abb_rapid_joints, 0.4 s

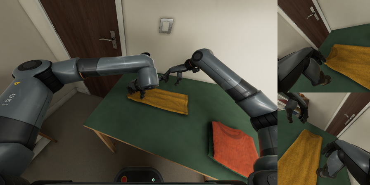R joints 45 60 -29 96 92 -73 -20, 618 -220 127, -7 7 -100, 57 82 2, 49, tips 17 14 123, 27 80 124, 6 79 124, -16 80 121. L joints 87 40 -73 103 -123 102 -66, 514 3 121, 6 -5 -100, -81 -59 -2, 49, tips 17 -14 124, 26 -79 125, 6 -80 124, -16 -80 121. Torso joints 529. Base. Head 0 46. Camera 131 0 525, 70 0 -72, 0 -100 0
T_ROB_R: MoveAbsJ [45.2,60.3,-28.8,95.8,92.0,-73.4,-19.6], vmax, fine, tool0;
T_ROB_R: g_MoveTo 49.4;
T_ROB_R: Set_thumb [16.8,13.7,123.3];
T_ROB_R: Set_index [26.6,79.7,124.2];
T_ROB_R: Set_middle [5.6,79.4,124.3];
T_ROB_R: Set_ring [-15.5,79.7,121.2];
T_ROB_L: MoveAbsJ [86.6,40.4,-72.7,103.1,-122.9,102.1,-66.0], vmax, fine, tool0;
T_ROB_L: g_MoveTo 48.9;
T_ROB_L: Set_thumb [16.8,-13.9,123.6];
T_ROB_L: Set_index [26.5,-79.1,125.1];
T_ROB_L: Set_middle [5.6,-79.5,124.4];
T_ROB_L: Set_ring [-15.5,-79.7,121.0];
Set_torso [529.0];
Set_base [0.0,0.0,0.0];
Set_head [0.0,45.8];

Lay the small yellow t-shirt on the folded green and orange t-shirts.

T_ROB_R: MoveAbsJ [49.0,54.5,-31.0,88.4,94.8,-76.7,-29.6], vmax, fine, tool0;
T_ROB_R: g_MoveTo 49.9;
T_ROB_R: Set_thumb [16.7,13.1,123.3];
T_ROB_R: Set_index [26.8,79.8,124.2];
T_ROB_R: Set_middle [5.6,80.0,124.1];
T_ROB_R: Set_ring [-15.7,79.0,121.0];
T_ROB_L: MoveAbsJ [92.6,31.0,-79.6,94.1,-118.6,101.8,-55.5], vmax, fine, tool0;
T_ROB_L: Set_thumb [16.7,-13.3,123.7];
T_ROB_L: Set_index [26.3,-79.1,125.1];
T_ROB_L: Set_middle [5.6,-79.2,125.1];
T_ROB_L: Set_ring [-15.4,-79.8,121.0];
Set_head [-0.1,45.8];
